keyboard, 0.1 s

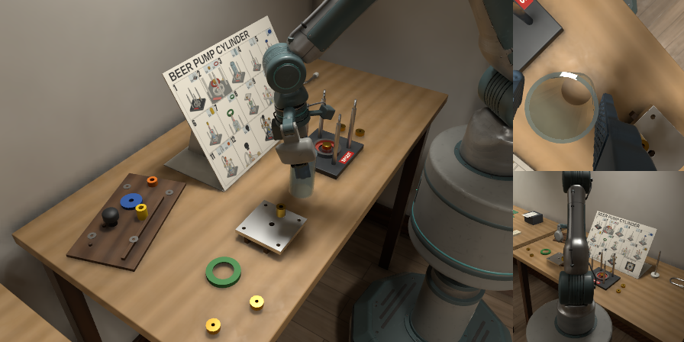R 100 612 767, 20 98 -2, -9 0 -100, 74. Base. Camera 695, 0 62 78, 100 0 0

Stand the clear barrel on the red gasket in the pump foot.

> r4 j4
